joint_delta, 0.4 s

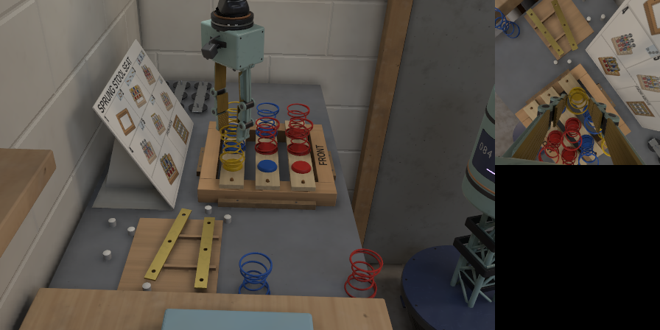R joints 4 43 90 0 47 -32, 875 -57 1017, -1 1 -100, 46 -89 -1, 59. Torso joints 171. Base. Camera 1137 931 1575, -24 -80 -55, -96 28 2

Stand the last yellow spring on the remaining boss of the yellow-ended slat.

R499501506498490502496 B500500500
